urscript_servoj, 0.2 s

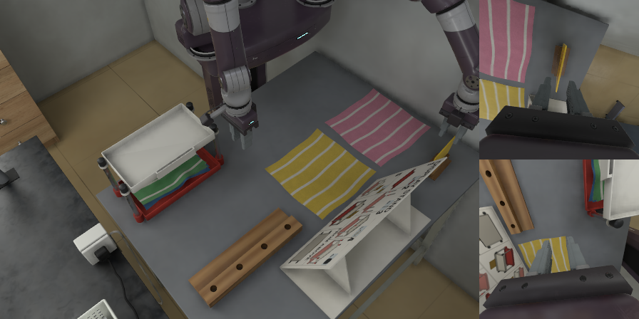R joints 14 -2 55 113 1 14 -111, 298 -246 239, 0 0 -100, -99 -12 0, 32. L joints 9 71 1 64 1 44 -87, 580 271 164, 0 -1 -100, 98 21 0, 32. Torso joints 845. Base. Camera 946 -590 1122, -54 27 -80, 54 84 -8
servoj([0.2358, -0.0393, 0.9539, 1.9718, 0.0087, 0.2508, -1.9308]) # right
rq_move(169) # right
servoj([0.1597, 1.2333, 0.0187, 1.1169, 0.0089, 0.7711, -1.5222]) # left
rq_move(167) # left
set_torso([0.845])
set_base([0.000, 0.000, 0.0000])

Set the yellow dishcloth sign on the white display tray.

servoj([0.2364, -0.0399, 0.9539, 1.9722, 0.0096, 0.2505, -1.9320]) # right
servoj([0.1704, 1.2877, 0.0199, 1.0728, 0.0076, 0.7598, -1.5322]) # left
rq_move(175) # left
